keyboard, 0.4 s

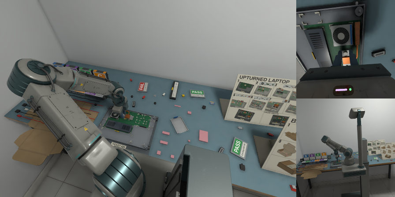R -161 732 505, 3 100 -1, 28 0 96, 22. Base. Head -74 49. Camera 770, 0 75 66, 100 0 0

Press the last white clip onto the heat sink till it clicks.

> r7 x4
